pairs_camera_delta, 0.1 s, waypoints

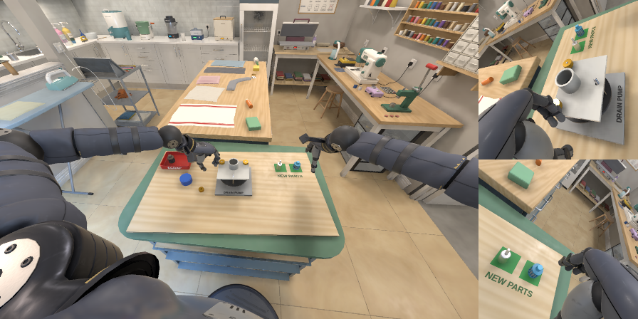R 300 0 670, 1 70 72, 14 -71 69, 96, tips 15 -12 123, 21 106 124, 4 106 125, -13 107 122, -28 104 102. L -126 26 678, 0 70 72, -78 45 -43, 34, tips 15 -23 124, 24 -71 125, 6 -71 125, -10 -40 63, -21 -40 58. Base. Head 22 46. Camera 648, 0 -70 -72

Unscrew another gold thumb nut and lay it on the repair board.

R: position x=+0 y=+0 z=+0 | L: position x=+46 y=-42 z=+9 rotation rx=-0.1 ry=+6.8 rz=+7.1 grip=-1 thumb thumb_x=-1 thumb_y=+0 thumb_z=+0 index index_x=+0 index_y=+0 index_z=+0 middle middle_x=+0 middle_y=+0 middle_z=+0 ring ring_x=+0 ring_y=+0 ring_z=+3 little little_x=+0 little_y=+0 little_z=+2 | base forward=+0 left=+0 turn_left=+0.0 | head pan=+0.3 tilt=-0.1
